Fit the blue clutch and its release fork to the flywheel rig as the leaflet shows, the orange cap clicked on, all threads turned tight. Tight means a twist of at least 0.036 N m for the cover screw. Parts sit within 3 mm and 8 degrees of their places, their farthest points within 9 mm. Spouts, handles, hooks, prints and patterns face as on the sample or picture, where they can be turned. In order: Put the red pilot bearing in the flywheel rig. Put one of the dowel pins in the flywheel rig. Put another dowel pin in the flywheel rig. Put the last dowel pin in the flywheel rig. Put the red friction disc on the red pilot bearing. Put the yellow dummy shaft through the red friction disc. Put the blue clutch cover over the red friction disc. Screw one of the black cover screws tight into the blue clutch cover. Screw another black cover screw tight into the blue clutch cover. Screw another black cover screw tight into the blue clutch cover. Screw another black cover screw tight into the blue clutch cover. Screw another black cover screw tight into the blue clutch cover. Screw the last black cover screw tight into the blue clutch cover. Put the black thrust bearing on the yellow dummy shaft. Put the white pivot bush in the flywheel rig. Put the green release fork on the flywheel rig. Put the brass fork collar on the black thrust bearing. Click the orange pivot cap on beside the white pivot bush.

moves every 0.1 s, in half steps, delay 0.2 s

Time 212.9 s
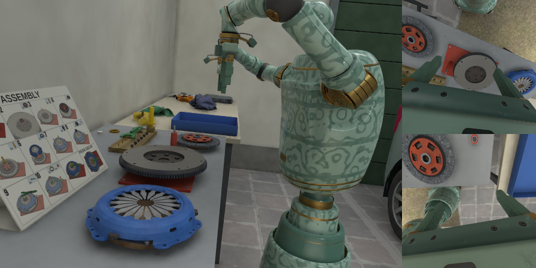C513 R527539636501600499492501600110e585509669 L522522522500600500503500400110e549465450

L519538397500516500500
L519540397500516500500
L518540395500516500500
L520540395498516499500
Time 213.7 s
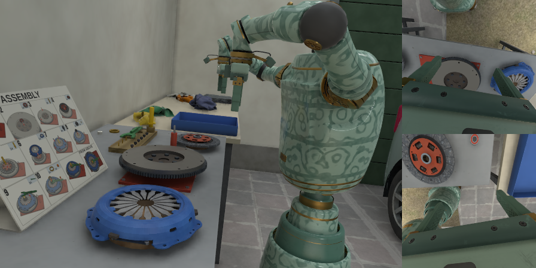C513 R527539636501600499492501600110e585510669 L529537481500600500480500402110e565484413

L518538395498518501500
L518538395498518499500
L519538397498516499500
L517540398498514501500
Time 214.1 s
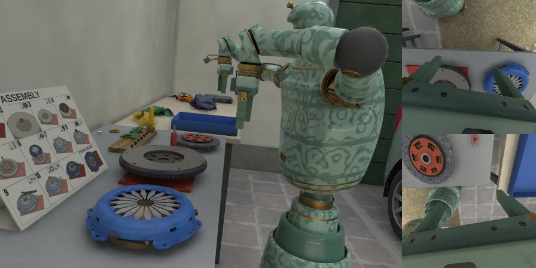C513 R527539636501600499492501600110e585510669 L532545460500600501468500405110e581496400

L517536406500514500500
L514530417500514500500
L510522439498510501500
L507516459
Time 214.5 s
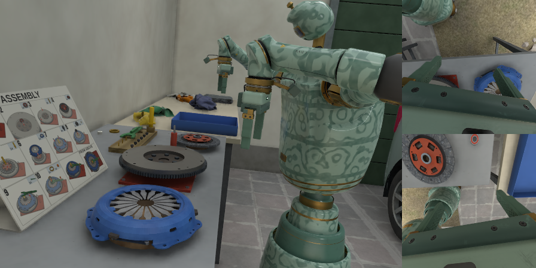C513 R527539636501600499492501600110e585510669 L535552441500600501458501409110e596506394

L505508480498502499500
hold
L501502498500500500500
hold
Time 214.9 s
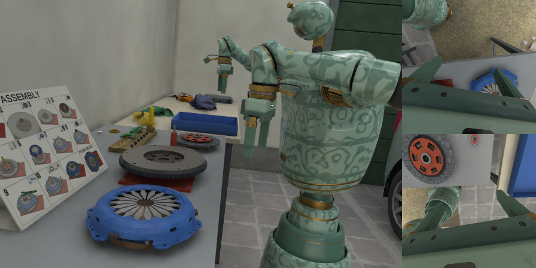C513 R527539636501600499492501600110e585509669 L536553436500600500455500410110e599508394

hold
B502502501
B507506504
L501504496 B512510507
B517514509
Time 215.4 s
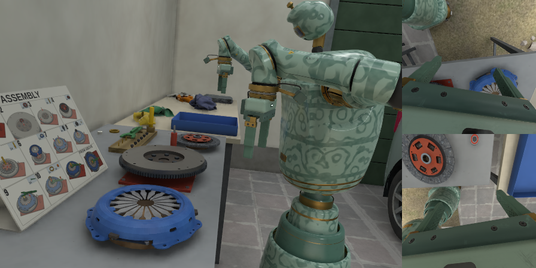C513 R527539635500600499492501600110e583509668 L536553435500600500456500410110e599508393

B521517511
B524521514
B526525517
B528526516
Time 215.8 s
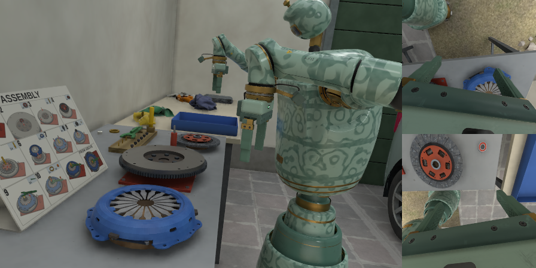C513 R518538625500600499490501599110e572510659 L533553425500600500458500409110e594507385

B529524515
B528523515
R506500498 B527522515
B525521514
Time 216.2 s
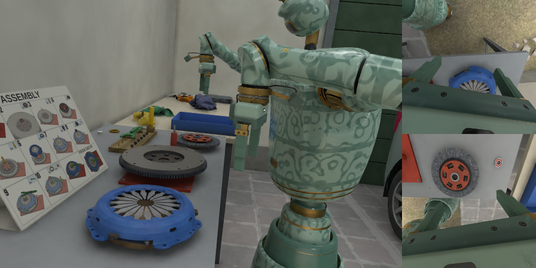C513 R502539609501600499485501599110e555510645 L526554410500600500463500407110e589507372

B523519512
B519516510
B515513508
B510509506
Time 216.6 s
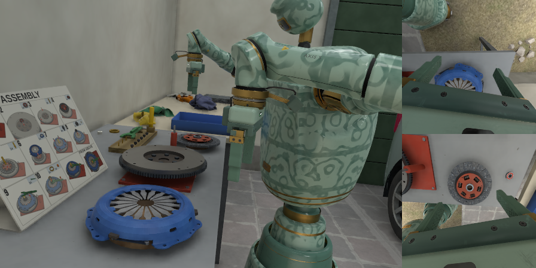C513 R490539594501600499481501598110e542510634 L522554397500600500466500406110e586507362

B505504503
hold
hold
hold
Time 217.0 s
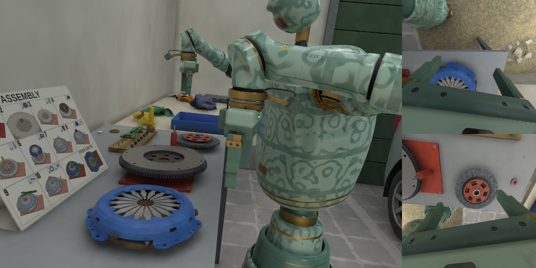C513 R486538589501600499480501598110e539510630 L520554391500600500468500405110e585507359

hold
hold
hold
R503510510500498500460
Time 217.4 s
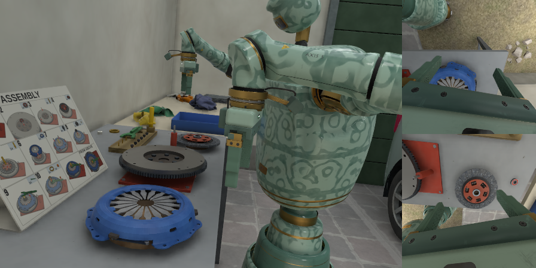C513 R486538589501600499480501598110e539510630 L521554392500600500468500405110e585507359

R503518520500496500460
R504532538500492500460
R507546556500490500484
R509558570500488500500
